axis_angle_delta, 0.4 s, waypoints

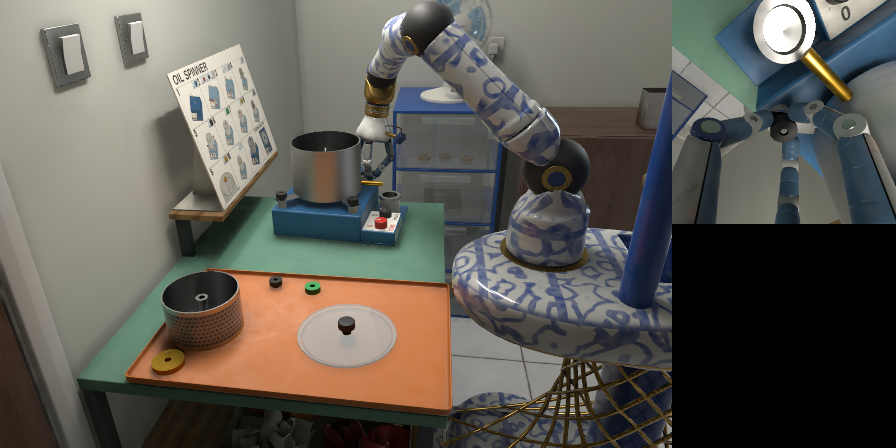R 439 -333 108, 13 5 -99, 93 35 14, 25, tips 0 -21 146, 21 1 146, -12 15 146. Base. Camera 280 945 594, 17 -88 -44, -98 -17 -4

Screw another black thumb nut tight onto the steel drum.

position: 0.1 -0.1 0.0; rotation: 0.00 0.00 1.00 31.7; gripper: 3.8; thumb: 0.0 -0.6 0.1; index: 0.3 1.1 0.1; middle: -1.0 -0.1 0.1
base: 0.0 0.0 0.0
